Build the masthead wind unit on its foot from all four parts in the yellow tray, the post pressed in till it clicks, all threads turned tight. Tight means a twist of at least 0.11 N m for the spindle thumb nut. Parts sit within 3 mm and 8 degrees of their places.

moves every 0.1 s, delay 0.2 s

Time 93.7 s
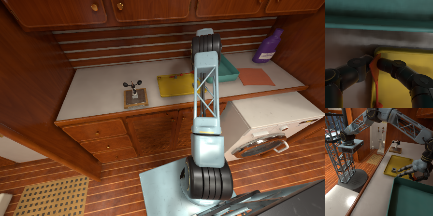C550 R570664490499600495519495402001t500482674i530619661m500506671r470619661e545565385

Rt500521491i500492505m500477489r500492505
Ri500492505r500492505
R500500500t500520492i500492505m500478490r500492505
Rt500515494i500492505m500483492r500492505
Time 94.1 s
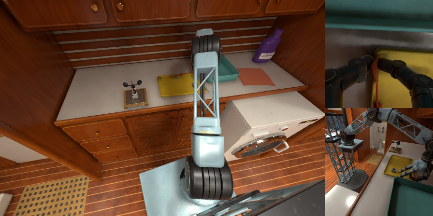C550 R570664491499600495519495402000t500483673i530610668m500506672r470610668e545566386

Rt500511496i500492504m500489496r500492504
Rt500508497i500495502m500494498r500496502
R500500500t500505498i500497501m500498500r500497501
R500499500t500503499i500496501m500501501r500497501
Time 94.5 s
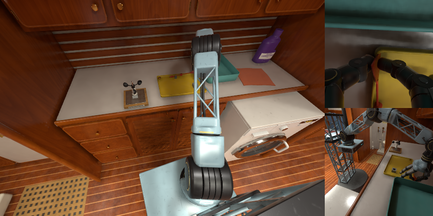C550 R570664491499600495519495402001t500483674i530599675m500507673r470599675e545565386

R500498499t500502500m500503502
R500498499i500498501m500501502
Ri500502499r500501499
R500500500i500505498m500501501r500504498
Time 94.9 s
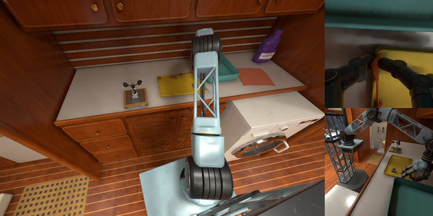C550 R570664491499600495519495402003t500482675i530594676m500509674r470595676e545565385

Rt500503499i500507497r500506497
Ri500507497r500507497
Ri500507497r500507497
Rt500503500i500506497r500506497
